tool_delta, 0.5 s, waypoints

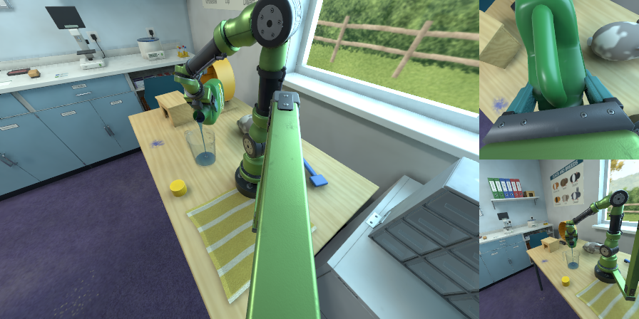R -149 336 663, 8 79 61, 99 0 -13, 80. Camera 549, 0 71 71, 100 0 0

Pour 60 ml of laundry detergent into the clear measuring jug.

R507501493500494500491
